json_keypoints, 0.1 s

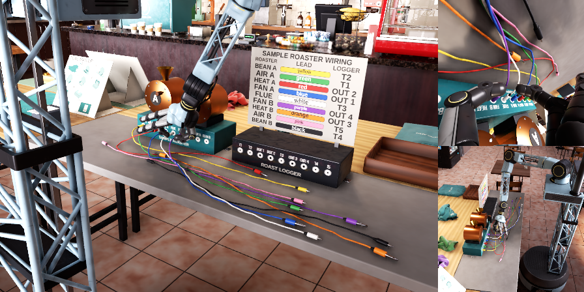R 561 191 73, 7 56 -83, -69 63 36, 17, tips 0 -21 158, 30 124 157, 0 19 160, -30 125 157. Base. Camera -430 -820 586, 73 58 -36, 62 -78 3
{"arm": {"points": [552.2, 124.5, 172.2, 573.6, 179.8, 66.2, 548.3, 203.0, 79.6], "thumb": [0.0, -21.2, 157.7], "index": [30.3, 124.4, 156.8], "middle": [0.0, 19.0, 160.1], "ring": [-30.3, 124.7, 157.0]}, "base": [0.0, 0.0, 0.000]}

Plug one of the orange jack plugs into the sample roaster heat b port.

{"arm": {"points": [555.8, 124.6, 175.1, 569.4, 178.1, 67.0, 539.2, 195.4, 77.9], "thumb": [0.0, -21.0, 157.8], "index": [30.3, 123.9, 157.2], "middle": [0.0, 18.7, 160.2], "ring": [-30.3, 125.2, 156.8]}}
